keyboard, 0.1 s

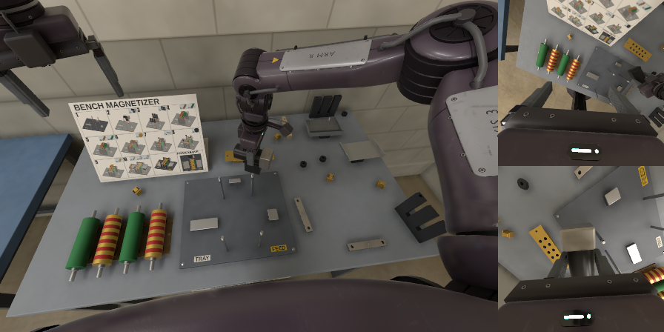R 16 501 405, 0 100 0, -34 0 -94, 49. L -294 218 305, 0 100 0, 89 0 46, 110. Base. Camera 1511, 0 81 59, 100 0 0

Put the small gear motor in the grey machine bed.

R> a11 f6 w1 q4 x10
